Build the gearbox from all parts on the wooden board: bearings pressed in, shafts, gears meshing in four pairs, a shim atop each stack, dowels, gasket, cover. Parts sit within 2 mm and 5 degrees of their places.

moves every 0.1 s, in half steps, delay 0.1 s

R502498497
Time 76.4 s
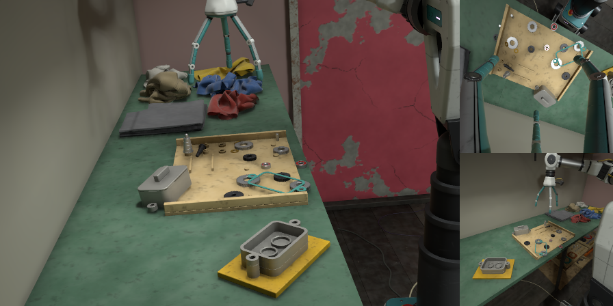C522 R491583601500600500493500400175t500404700i583548700m417548700e548522669

B499504500
B497516500
B494532500
B491546500
B489555500
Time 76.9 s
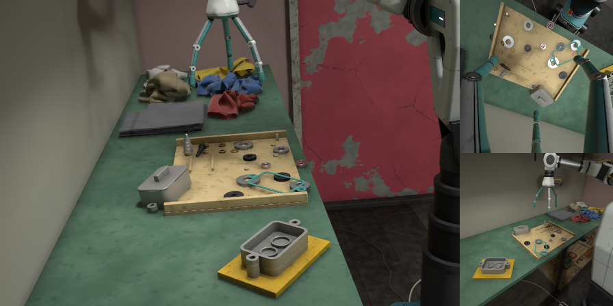C522 R493583592500600499492499400175t500404700i583548700m417548700e548522656

R502494485 B489558500
B489555501
B490547501
B493534500
B496519500
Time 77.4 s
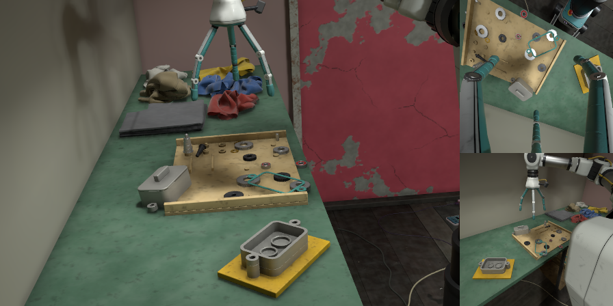C522 R496582561500600501493501400175t500404700i583548700m417548700e552522631

hold
hold
hold
hold
hold
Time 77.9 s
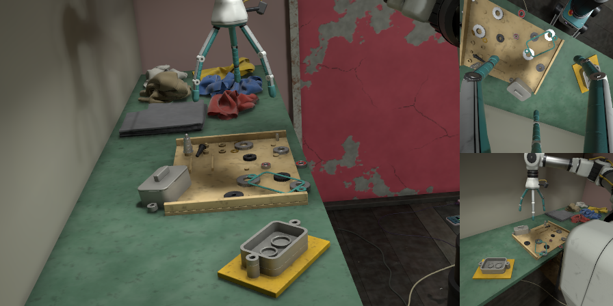C522 R496583563500600499493499400175t500404700i583548700m417548700e553523630

hold
R502494489t500505500i495497500m505497500 B500499500
R503492495t500511500i491495500m509495500
R503488502t500512500i490494500m510494500
R504488505t500511500i490495500m509495500
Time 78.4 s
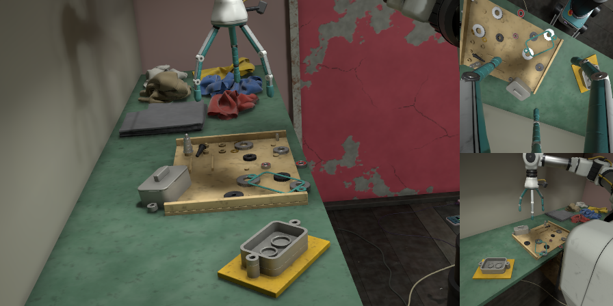C522 R496582562500600500493500400158t500414700i574543700m426543700e553522630

R506492506t500511500i490495500m510495500
R508500510500498500500t500511500i491495500m509495500
R509508515500496500500t500511500i491494500m509495500
R510514518500492500500t500511500i491494500m509494500
R512520519500492500500t500511500i491494500m509494500
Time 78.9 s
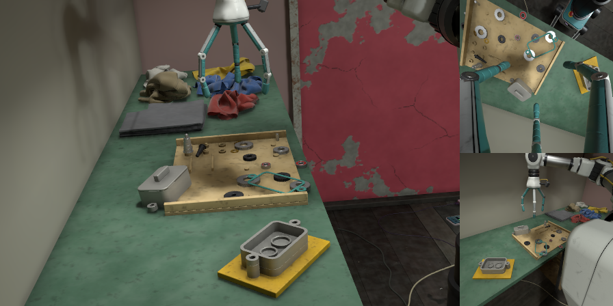C522 R497582565500600500495500400125t500432700i560534700m440535700e554523632

R513526520500490500500t500511500i490495500m510494500
R514530523500490500500t500511500i490495500m510495500
R516534524500488500500t500511500i490495500m510495500
R516534524500486500500t500512500i490494500m510494500
R514536523500486500500t500512500i490494500m510494500
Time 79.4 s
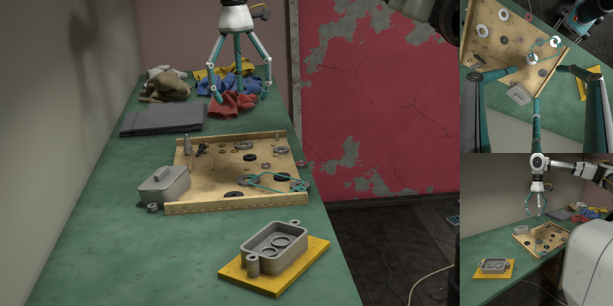C522 R500589570500600499503499400089t500450700i544526700m455526700e558527637

R513536525502488501500t500512500i490494500m510494500
R513536525502488501500t500512500i490494500m510494500
R514536523500488500500t500512500i490494500m511494500
R514536523500486500500t500513500i489494500m511494500
R514538523500488500500t500506500i490494500m510494500
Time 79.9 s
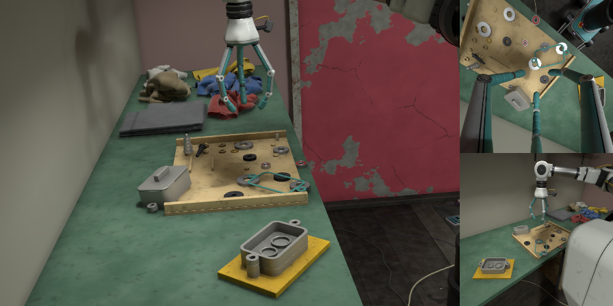C522 R502597576500600500512500401051t500470700i529517700m471517700e561531642

R514538523500488500500t500504500i495497500m505497500
R514536523500488500500t500504499i496498499m504498499
R512536522500486500500t500511497i489494496m511494496
R512538522500486500500t500501500i499499500m501499500
R513538520500488500500t500497501
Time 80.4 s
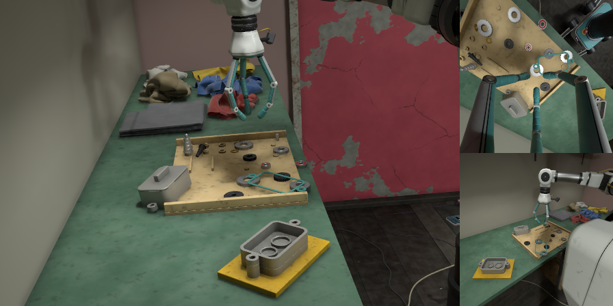C522 R505605581500600499521499402026t500481698i517510697m483510697e565535646

R514538523502488501500
R514538523502488501500
R513538520500486500500e523514519
R513538520500488500500
R511538521500488500500
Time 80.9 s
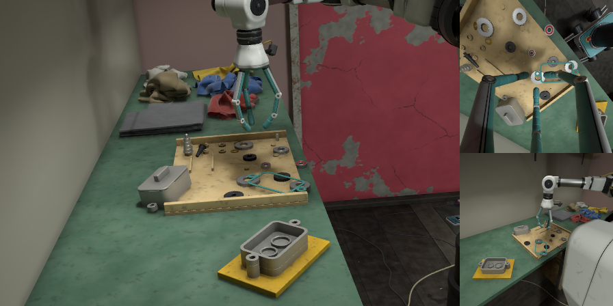C522 R507614586500600500530500405037t500475700i522512700m478512700e569539649

R511538521500488500500
R513540520500486500500
R513540520500486500500
R512538519500488500500
R512540519502488501500
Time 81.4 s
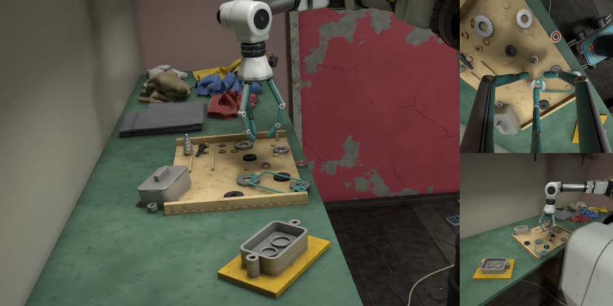C522 R509622590500600500539499408037t500475700i522512700m478512700e573542652

R510540518502488501500
R510540518500488500500
R510538518500488500500
R511536516500488500500
R510534514500488500500
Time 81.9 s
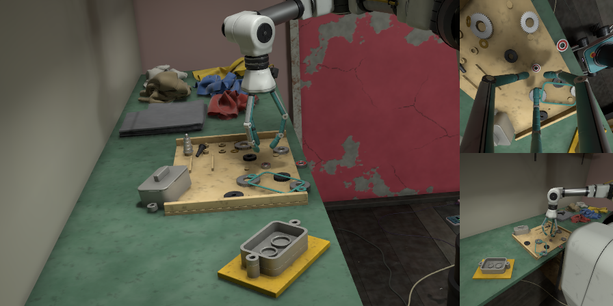C522 R511631595500600500546500411037t500475700i522512700m478512700e576546654

R510532511500490500500
R506526509
R504524505502496501500e506506502
R503518502e503504499
R503514499500498500500e501502498
